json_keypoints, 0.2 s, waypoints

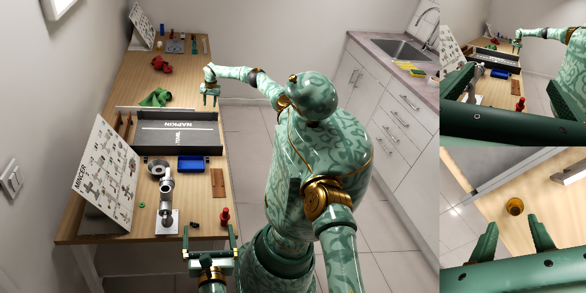R 375 -723 881, -2 -1 -100, 98 -20 -2, 46. L 398 280 1112, 6 -100 0, -100 -6 0, 110. Base. Camera 439 743 1811, -8 -76 -65, -100 3 8
{"right": {"points": [377.3, -722.0, 1001.3, 343.0, -716.0, 881.9, 407.4, -729.4, 880.8]}, "left": {"points": [390.7, 399.9, 1112.0, 333.0, 276.3, 1111.5, 462.8, 284.0, 1112.1]}, "base": [0.0, 0.0, 0.000]}

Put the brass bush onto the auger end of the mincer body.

{"right": {"points": [377.5, -722.1, 992.9, 343.4, -716.0, 873.4, 407.7, -729.5, 872.4]}, "left": {"points": [390.3, 399.8, 1103.6, 332.5, 276.2, 1103.1, 462.3, 283.9, 1103.7]}, "base": [0.0, -0.1, 0.000]}
